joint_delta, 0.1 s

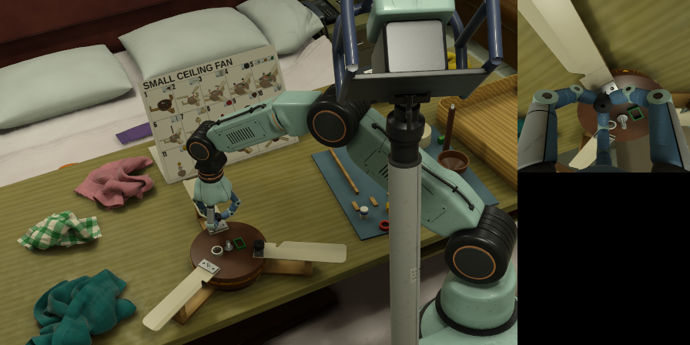R joints -38 43 73 -6 57 -167, 467 379 94, 0 1 -100, -88 -47 0, 20, tips 0 -19 132, 15 8 132, -15 8 132. Torso joints 266. Base. Camera -707 728 1290, 70 -28 -65, -42 -91 -6

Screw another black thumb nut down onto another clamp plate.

R499499503495497504485t500506497i491494494m509495495 B500500500
